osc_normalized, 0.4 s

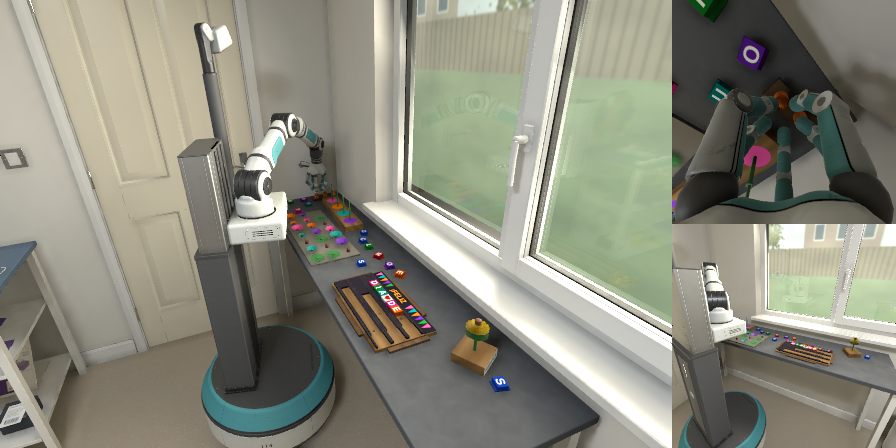R 317 661 74, -5 9 -99, 99 14 -4, 32, tips 0 -24 146, 23 -8 147, 14 19 146, -14 19 147, -23 -8 147. Base. Camera 253 -1343 776, 7 90 -42, 99 -10 -6

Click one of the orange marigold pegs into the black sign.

[0.001, -0.003, -0.057, 0.000, 0.000, 0.000, 0.59, 0.000, 0.000, 0.000, 0.000, 0.000, 0.000, 0.000, 0.000, 0.000, 0.000, 0.000, 0.000, 0.000, 0.000, 0.000, 0.000, 0.000, 0.000]
